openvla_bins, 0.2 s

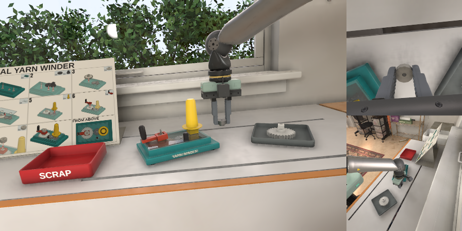R 149 14 682, 9 97 23, 100 -9 0, 26. Camera 242, -9 -97 -24

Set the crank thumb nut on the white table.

131 146 134 128 128 128 0
